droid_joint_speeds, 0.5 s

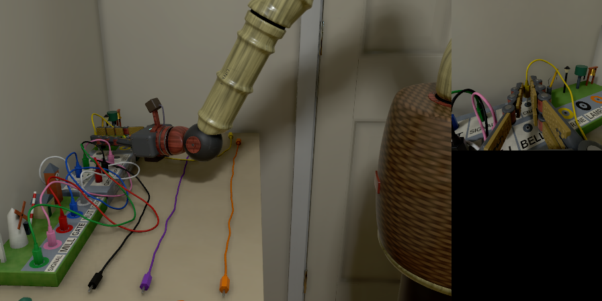R joints -5 32 83 37 -156 58 -11, 831 -22 77, 96 -26 -11, -26 -97 1, 13. Torso joints 249. Base. Camera 342 902 433, 19 -91 -36, -98 -20 -1

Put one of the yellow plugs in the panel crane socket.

[0.00, 0.06, -0.02, -0.03, 0.00, 0.01, 0.01, 1.00, 0.000, 0.000, 0.000, 0.000]
